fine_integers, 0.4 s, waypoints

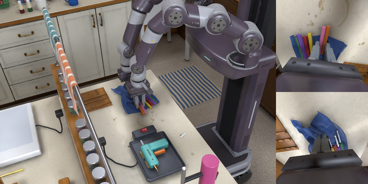R 480 -76 823, 0 6 -100, -100 -2 0, 6. L 474 36 819, 0 0 -100, 100 2 0, 21. Base. Camera 823 1033 1780, -25 -72 -64, -93 36 -4
48021,-7634,82325,-22094,21705,589,552,47428,3633,81879,-22025,-22384,-50,2106,0,0,0

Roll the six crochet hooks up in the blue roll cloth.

47972,-7591,81805,-22062,21676,698,776,47518,3587,81915,-22058,-22321,-106,1536,7,-33,-1
